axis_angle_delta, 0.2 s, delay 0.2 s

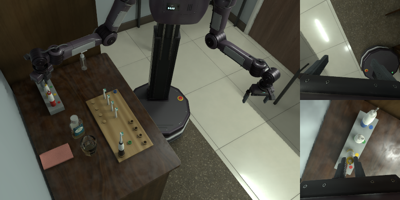R 306 -677 149, -7 -12 -99, -86 51 0, 18. L 375 457 106, 0 0 -100, 0 -100 0, 110. Base. Camera 1217 -239 1256, -59 8 -80, 4 100 7

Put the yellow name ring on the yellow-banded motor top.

right position: -0.1 0.0 -0.2; gripper: 3.0
left position: 0.0 0.0 0.0; rotation: -0.64 -0.77 0.00 0.1
base: 0.0 0.0 0.0
